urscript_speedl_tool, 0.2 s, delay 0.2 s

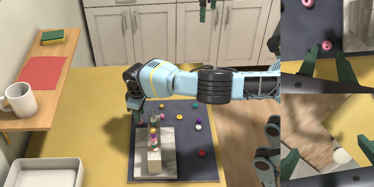R 235 677 1184, 0 100 0, -50 0 -87, 110. L -68 913 840, -1 100 1, -34 1 -94, 34. Camera 974, -5 69 73, 100 7 0

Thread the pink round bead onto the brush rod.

speedl(in_tool([0.000, 0.000, 0.000, 0.00, 0.00, 0.00]), a=5) # right
rq_move(0) # right
speedl(in_tool([0.000, 0.000, 0.074, 0.00, 0.00, 0.00]), a=5) # left
rq_move(175) # left
